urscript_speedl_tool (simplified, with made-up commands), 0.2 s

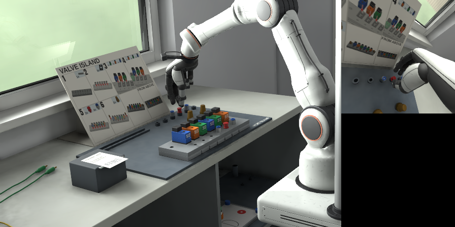R -15 587 2085, -1 100 1, -37 -1 93, 27, tips 21 42 176, 34 91 178, 9 91 178, -14 57 94, -31 55 84. Base. Camera 656, -2 29 96, 100 8 0

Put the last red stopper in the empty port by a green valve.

speedl(in_tool([0.002, -0.001, 0.070, 0.00, 0.00, 0.00]), a=5)
rq_move(203)
set_thumb([0.000, 0.000, 0.000])
set_index([0.000, 0.000, 0.000])
set_middle([0.000, 0.000, 0.000])
set_ring([0.000, 0.000, 0.000])
set_little([0.000, 0.000, 0.000])
set_base([0.000, 0.000, 0.00])
